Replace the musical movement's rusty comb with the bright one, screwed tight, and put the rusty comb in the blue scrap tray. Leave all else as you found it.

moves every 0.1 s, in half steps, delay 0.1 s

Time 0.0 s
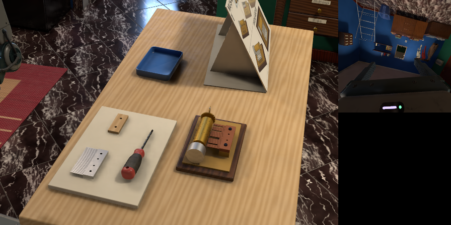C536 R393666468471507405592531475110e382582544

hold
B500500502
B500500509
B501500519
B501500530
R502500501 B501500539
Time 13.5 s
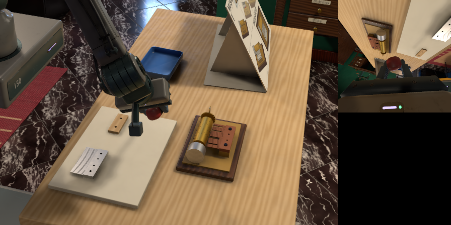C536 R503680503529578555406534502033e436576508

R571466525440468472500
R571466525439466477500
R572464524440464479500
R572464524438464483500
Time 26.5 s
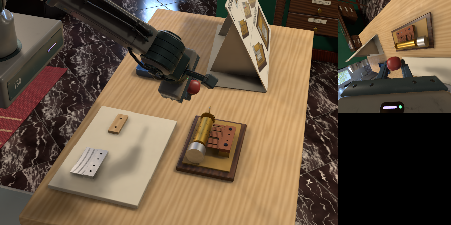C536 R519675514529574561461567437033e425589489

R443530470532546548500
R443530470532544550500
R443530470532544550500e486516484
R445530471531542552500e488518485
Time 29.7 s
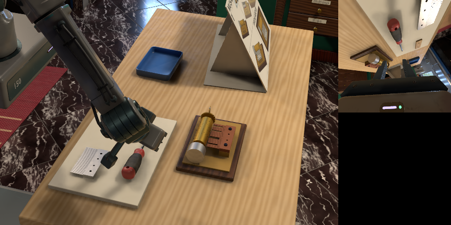C536 R500696498519573566417475551044e434593492

R594512530468568556493
R596512531465572549500
R594512530464576543493
R594508530461578537500
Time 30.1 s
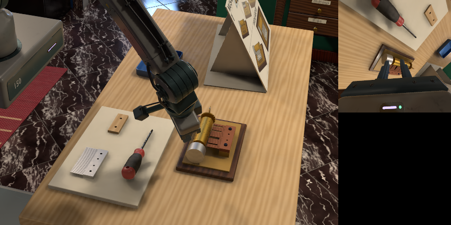C536 R520698505511591540466466588030e455588514

R591508528461576530494
R585510526462574524500
R567520520469558516500e560564605
R540534511479534508500e544560574
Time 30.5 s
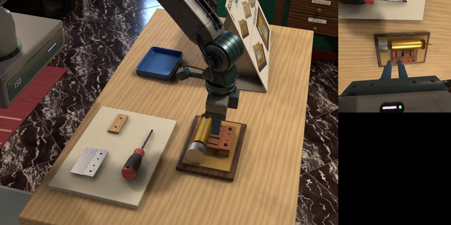C536 R540700512503599510526490596017e472595540

R517544503489516503500e527548540
R504542498e518538520
R498532499e512526515
hold
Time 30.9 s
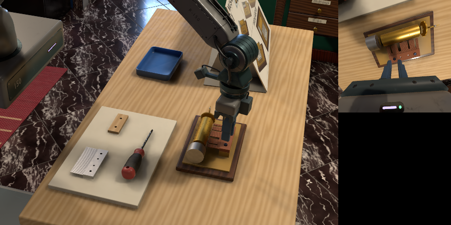C536 R545708513500600500542500591017e479606551

hold
R499500497
hold
R500506500
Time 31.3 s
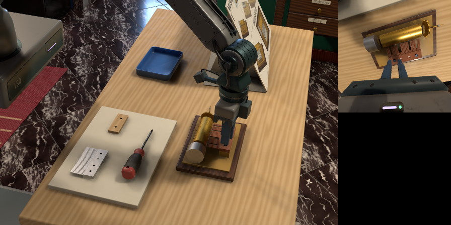C536 R545710513500600500541500591017e479608552

R498518499e506516509
R498520499e507518511
R499512502e505510508
hold
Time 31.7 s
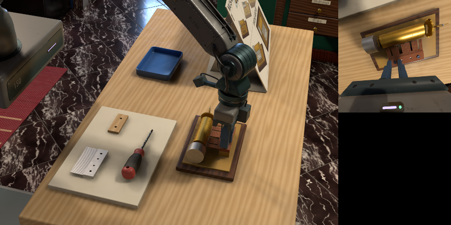C536 R545713513500600500541500591017e480610553

hold
hold
R500500500500500500490
hold
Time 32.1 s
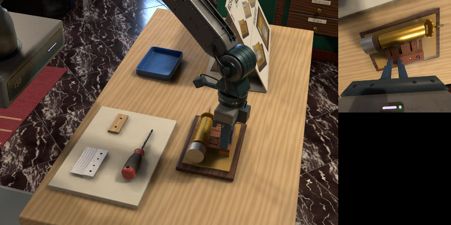C536 R545713513500600500541500591017e480610554

hold
hold
R500498500500476500497
R500500500500430500500
R500500500502398501500
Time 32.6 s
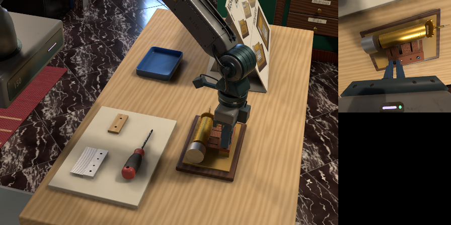C536 R545713513500600500535500594008e480610553

R500500500502388501500
R500500500502388501500
R500500500503388499500
R500500500503388499500
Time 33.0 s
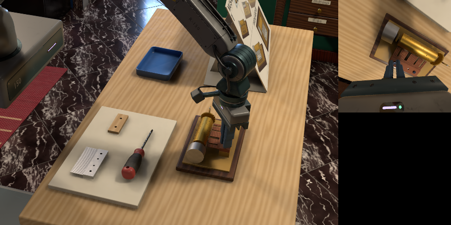C536 R545713513500600500459500591007e479608548

R500500500502386501500
R500500500502386501500
R500500500503388499500
R500500500503388499500
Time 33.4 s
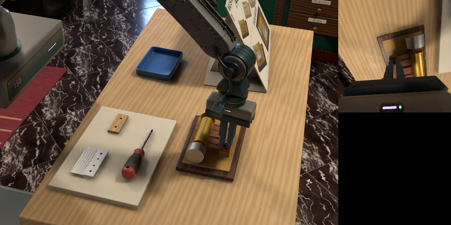C536 R545713513500600500404500530008e477606542

R499500502502388501500
R499500502502388501500
R499500502502388501500
R499500502502388501500
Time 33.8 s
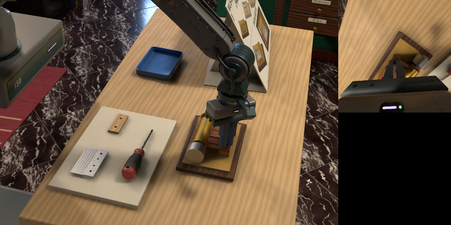C536 R545713513500600500414500449008e475606535

R499502502502386501500
R499500502502412501500
R500500500500458500500
R500500500501488498500
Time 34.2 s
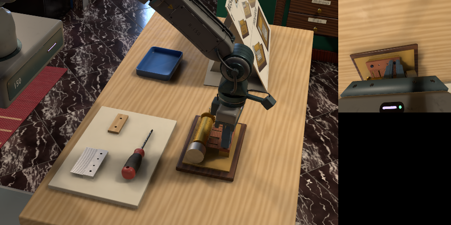C536 R545713513500600500474500404008e473606530

hold
hold
hold
R499500502500456500500
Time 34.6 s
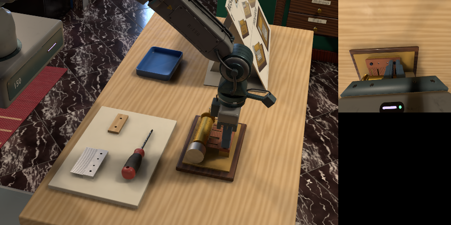C536 R545713513501600500479500402007e473606529

R499500502502408501500
R499500502502388501500
R499500502500386500500
R499500502500388500500
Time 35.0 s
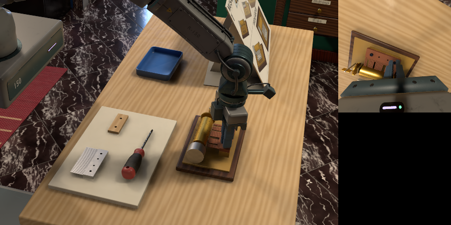C536 R545713513500600500532500405007e472607525

R499500502502388501500
R500500500502388501500e488516467
R500500500503386499500
R500500500503386499500
